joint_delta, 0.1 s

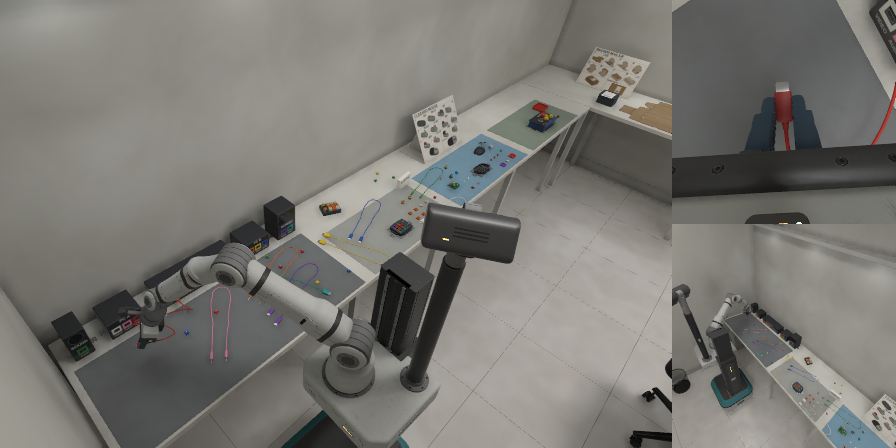R joints 59 53 83 33 26 -62, 471 -572 114, 38 -17 -91, -41 -91 0, 15. Torso joints 585. Base. Camera 617 432 1419, -54 -52 -66, -72 69 6

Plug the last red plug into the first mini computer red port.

R500511476367456772485
